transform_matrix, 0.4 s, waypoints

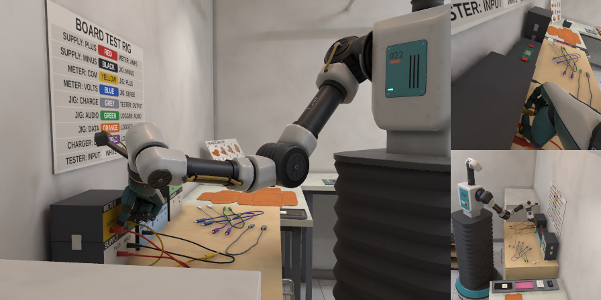R 539 -366 963, 36 -18 -92, -70 -70 -14, 3, tips 16 35 107, 18 61 108, 7 45 62, -10 42 56, -22 42 51. Base. Camera 823 428 1198, -57 -82 -8, -82 57 -1
matrix: 0.613 -0.704 0.359 0.539 -0.695 -0.696 -0.180 -0.366 0.377 -0.139 -0.916 0.963; gripper: 0.003; thumb: 0.016 0.035 0.107; index: 0.018 0.061 0.108; middle: 0.007 0.045 0.062; ring: -0.010 0.042 0.056; little: -0.022 0.042 0.051
base: 0.000 0.000 0.000

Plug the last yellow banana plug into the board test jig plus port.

matrix: 0.613 -0.704 0.360 0.530 -0.695 -0.697 -0.180 -0.360 0.377 -0.140 -0.916 0.981; gripper: 0.006; thumb: 0.016 0.033 0.106; index: 0.018 0.062 0.108; middle: 0.007 0.042 0.071; ring: -0.010 0.040 0.062; little: -0.021 0.040 0.056
